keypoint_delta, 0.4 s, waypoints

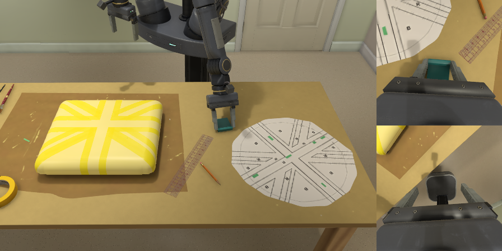R -261 638 1236, 0 100 0, -82 0 58, 110. L 135 847 906, 11 85 -52, -98 0 -21, 57. Camera 1626, 0 68 73, 100 0 0

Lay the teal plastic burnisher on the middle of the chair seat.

R500500500500500500500500500 L473427494491501507482501490
